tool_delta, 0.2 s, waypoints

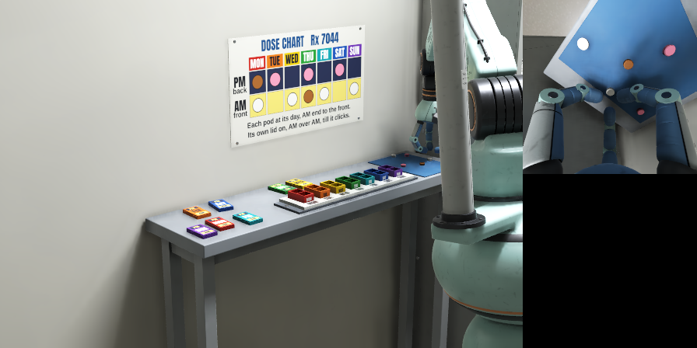R 462 537 2061, 0 100 0, -81 0 58, 23, tips 0 -20 132, 17 10 133, -17 10 132. Base. Camera 1416, 0 28 96, 100 2 0

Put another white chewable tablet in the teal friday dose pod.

R500501513500499500501t500500500i500500500m500500500 B500500500
